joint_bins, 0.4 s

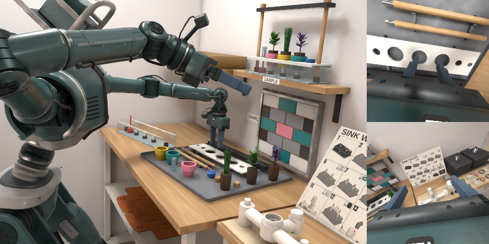R joints 2 112 25 128 -107 49 -123, 480 -304 424, 91 7 -40, 8 -100 0, 110. L joints 80 43 -81 58 -97 88 38, 580 371 83, -1 -1 -100, -41 91 0, 46. Torso joints 357. Base. Camera 301 -1046 517, 9 97 -24, 100 -8 5

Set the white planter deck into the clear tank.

128 128 128 128 128 128 128 255 128 85 126 75 124 122 133 106 128 128 128 128
